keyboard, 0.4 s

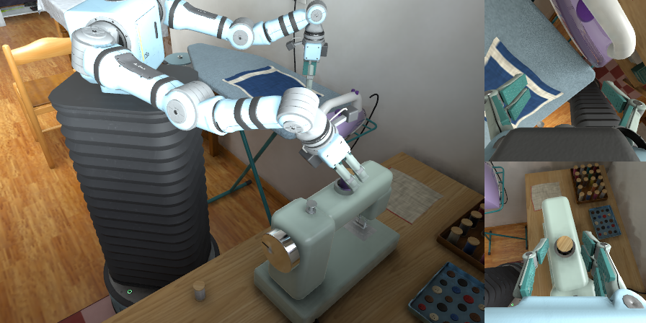R 219 493 622, 55 79 29, 46 0 -89, 58. L 226 557 1185, 0 100 0, -15 0 -99, 120. Camera 819, 0 60 80, 100 0 0

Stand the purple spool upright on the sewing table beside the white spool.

R> d2 f7 w1
